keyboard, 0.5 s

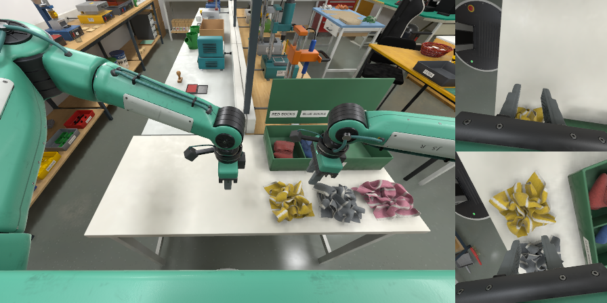R 264 459 303, 0 100 1, 15 -1 99, 35. L 0 455 284, 0 100 0, -1 0 100, 34. Base. Head 0 49. Camera 631, 0 75 66, 100 0 0

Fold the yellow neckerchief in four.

R> d2 f14 w22 e17
